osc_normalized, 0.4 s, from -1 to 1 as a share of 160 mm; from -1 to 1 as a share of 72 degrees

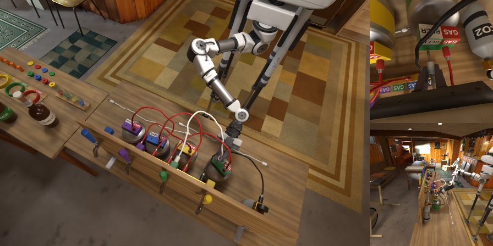R 862 73 255, 82 -1 -57, 0 100 -2, 16. Base. Camera 1187 5 1085, -44 -17 -88, -45 89 5

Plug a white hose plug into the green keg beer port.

[-0.001, -0.004, -0.076, 0.005, -0.002, 0.000, 1.00, 0.000, 0.000, 0.000]
